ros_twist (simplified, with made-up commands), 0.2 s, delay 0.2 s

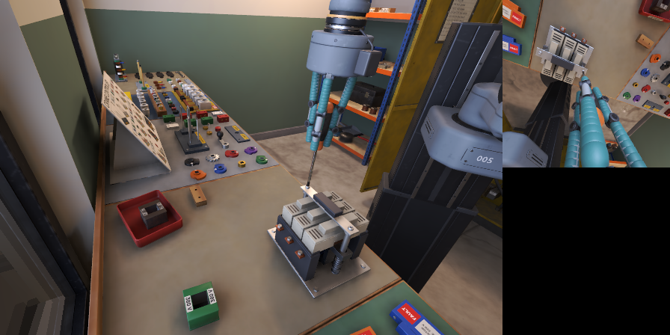R 245 -338 1121, 1 -3 -100, 47 -88 3, 29. Base. Camera 732 -283 1345, -78 -32 -54, -41 91 4

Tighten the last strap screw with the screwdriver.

twist: {linear: {x: 0.002, y: 0.005, z: 0.000}, angular: {x: 0.02, y: -0.02, z: -2.05}}
gripper: {position: 0.019}
cmd_vel: {linear: {x: 0.000, y: 0.000}, angular: {z: 0.00}}
